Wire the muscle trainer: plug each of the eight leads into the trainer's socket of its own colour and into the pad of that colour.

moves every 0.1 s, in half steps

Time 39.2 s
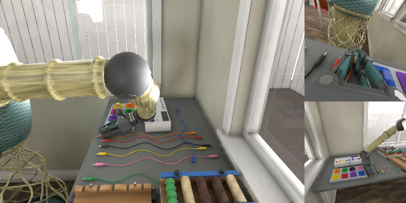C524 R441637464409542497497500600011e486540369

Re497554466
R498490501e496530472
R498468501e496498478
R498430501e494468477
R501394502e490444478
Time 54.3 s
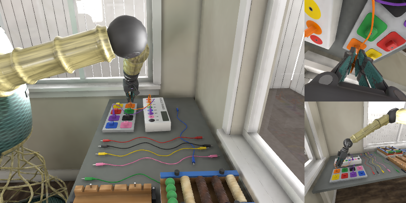C524 R466623536487586549404500473011e484520400

hold
R500500500
R500502500
R500506500501500498500
R500508500
R500508500
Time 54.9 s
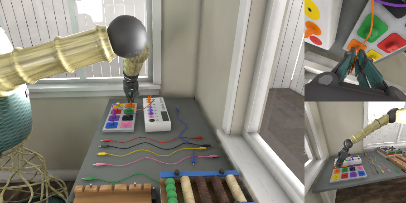C524 R466624536488586550404501473011e483519400

R501510502
R501512502
R498508501
hold
hold
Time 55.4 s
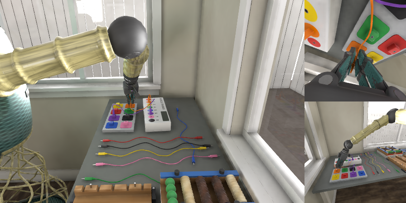C524 R466626536488586550404502474011e484520401

hold
R500508500
R500514500496498501500
R500518500e503516510
R500518500e502512508
R500520500498500499500e501508510
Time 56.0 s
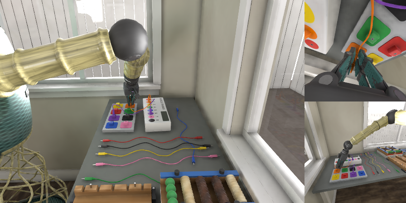C524 R466628536487586549404501473011e484522402

R500522500e501508510
hold
R500520500
hold
R500518500
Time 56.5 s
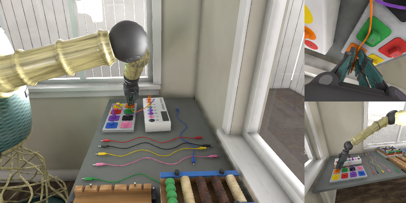C524 R466629536487586550404501473011e484523401

R500508500496502499500
R500500500500502500500
R500498500
hold
hold
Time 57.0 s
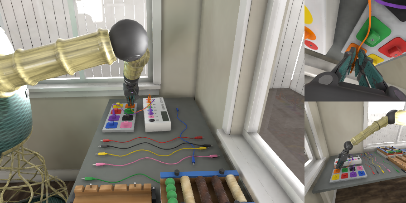C524 R466629536487586550404501473011e484522402

hold
R500498500500500500510
hold
hold
hold
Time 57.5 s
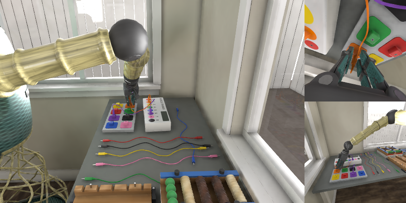C524 R466628536487586550404501473021e484522402

R498490501
R498472501501500502500
R500442500499500502500e498484478
R502408499e494468471
R511386493496496499515e490456470
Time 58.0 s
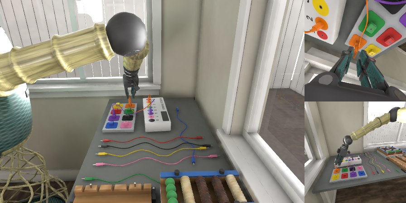C524 R467613536487586549404500473021e483518398

R522380484491488496500e489456466
R543396468482478495500e491468474
R565420449473470491500e491474484
R579448439467464486500e493478496
R583472434464460483500e492478508
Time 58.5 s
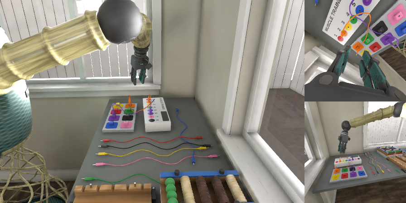C524 R482591523486596526413501450036e480508391

R585486431465458478500e492476515
R587492431466458474500e490474515
R587492431467458472500e489472511
R584492429469458469500e487470506
R586494429472460466500e486468495
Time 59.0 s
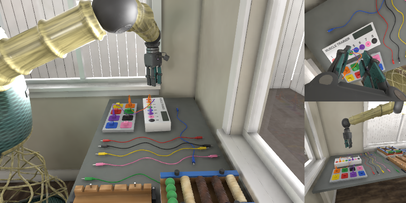C524 R505588505507600496439501420036e478502393

R584498427476460465500e488470485
R582504428478460465500e489474474
R579512427479460462500e491480465
R578522427483460461500e494488456
R576530428488462462500e496496447
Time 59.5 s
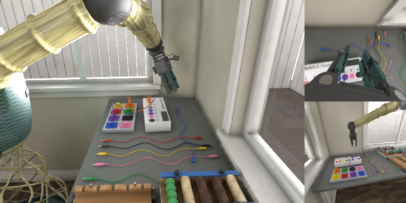C524 R527591485543590488472500404036e475496384

R574540428490464463500e497504445
R573550426492466463500e500516438
R569562427497468466500e505530436
R564572431498472469500e510544437
R559584436498476471500e514558446
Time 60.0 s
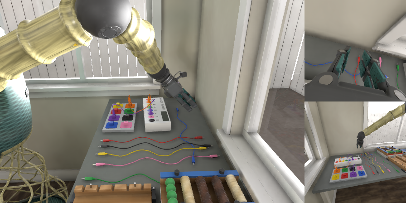C524 R546606467570572501501500400036e476502368

R553596442500482477500e517570456
R541600454502488483500e519572470
R528594467e518564491
R516576483e515550502
R504552493499500498500e511538503
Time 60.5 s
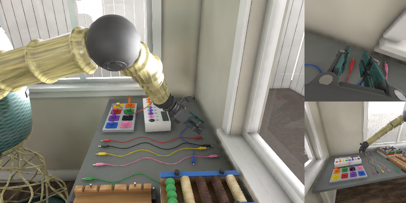C524 R555629458576565506508500400036e480518362

R499528498e507522504
Re502508501
hold
hold
hold
hold
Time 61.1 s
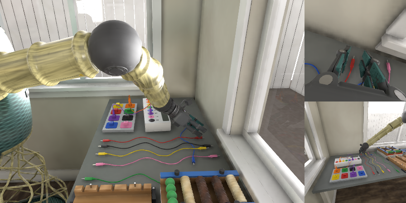C524 R554631457576564506508500400036e481521363

R498514499498500501489
R496526499498498501485
R496526501
R498520501
R500512500
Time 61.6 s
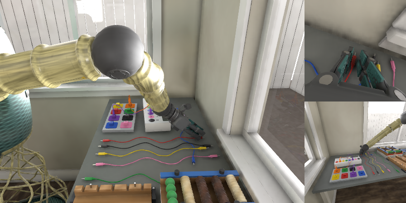C524 R554637457576565506508499400021e482523364

R500508500
R500504500500500500479
hold
hold
hold
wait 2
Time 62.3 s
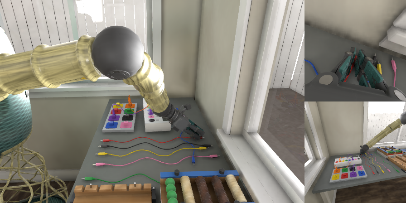C524 R554637457576564506509500400011e482524364

R500484500
R500460500500500500500e492478486
R493420506e484454479
R482390511501500502500e476430480
R466380522500500508500e470414489
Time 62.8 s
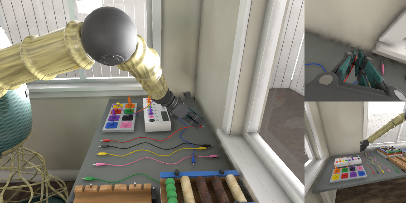C524 R551619459576565507509500400011e479514361

R451386534498498515500e469414500
R435400545496498524500e471422508
R423418552496496530500e473430516
R415436561497496534500e480444526
R408454565496496538500e488460532
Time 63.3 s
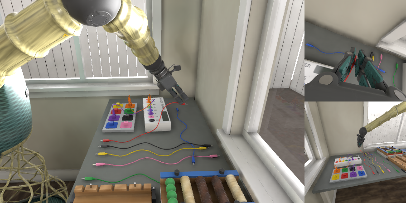C524 R532596472557582507512500401011e472495363

R402474568493494543500e496476540
R401490569494494547500e506494546
R399500569494494547500e513510548
R397506570494494547500e517520555
R397510572492494548500e521528563
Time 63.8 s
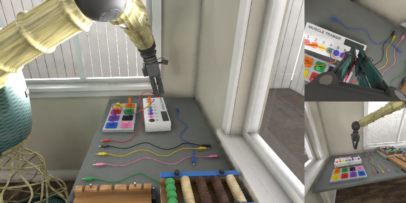C524 R505594490519598503517500401011e473493375

R397510572492494548500e522534566
R395512572491494550500e523542570
R393512571491494550500e522548575
R393512571491494550500e521554577
R392516569489496551500e520562582
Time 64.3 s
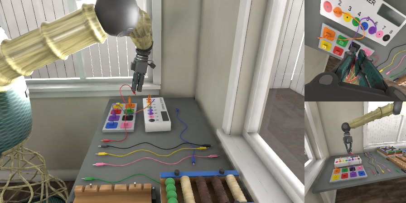C524 R476597508475597494523500403011e479504395

R392522569489496551500e519572586
R394534566489494551500e517584585
R408560556488494547500e514598583
R425584545490496540500e512606573
R455594527495500526500e509592547
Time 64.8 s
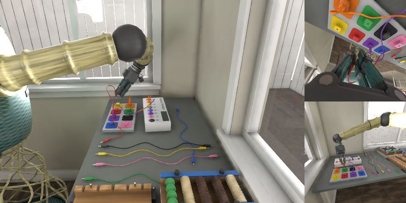C524 R453612523439577483527500404011e483526417

R482588511497502511500e505568526
R496564501
R498540501500500500500
R500518500
hold
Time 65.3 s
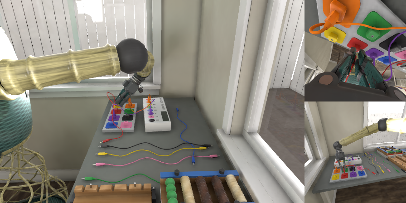C524 R452624524437575482527500404011e483538421

hold
hold
hold
R500502500504500501500
R501504502509500502500
R501506502507500502500
